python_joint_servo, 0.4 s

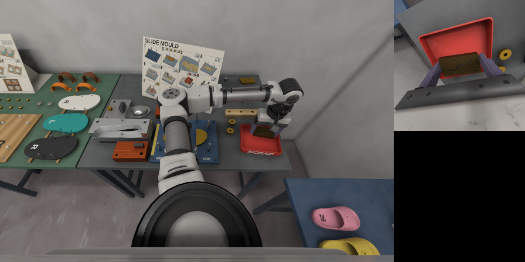R joints -17 82 88 107 -82 -94 -82, 633 -287 55, 1 0 -100, 13 99 0, 88. Torso joints 647. Base. Head 0 54. Camera 243 0 608, 58 0 -81, 0 -100 0
arm.servo_j([-0.299, 1.430, 1.539, 1.863, -1.439, -1.645, -1.425])
arm.gripper.move(0.088)
torso.move(0.647)
base.move(0.000, 0.000, 0.000)
head.move(0.001, 0.949)

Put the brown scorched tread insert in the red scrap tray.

arm.servo_j([-0.305, 1.401, 1.569, 1.860, -1.401, -1.623, -1.419])
arm.gripper.move(0.078)
head.move(-0.001, 0.948)
